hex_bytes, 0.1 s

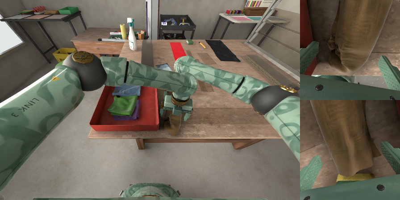R 145 444 380, 1 100 -1, -98 1 19, 106. L 117 441 267, 0 100 0, 98 0 -20, 106. Base. Head 0 50. Camera 495, 0 77 64, 100 0 0

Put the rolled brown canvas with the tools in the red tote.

7FE80083880080080009C80480182C80080080008E800800800800800
